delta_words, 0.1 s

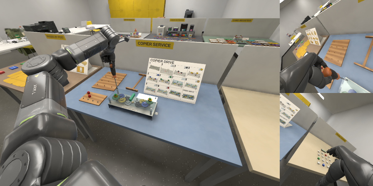R 566 368 -18, 24 91 35, 51 -42 75, 96, tips 15 -12 123, 21 106 124, 4 106 125, -13 107 122, -28 104 102. L -196 301 652, 0 100 0, 59 0 -81, 12, tips 15 -26 124, 16 -61 125, 7 -45 62, -11 -43 56, -22 -42 51. Base. Head 37 38. Camera 591, -2 64 77, 100 2 0

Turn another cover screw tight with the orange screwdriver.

R right 0t500500500r500500500 L right 3 down 1 cw 32 close 12t501490498i501510497m500500500r500500500l500500500 B500500500
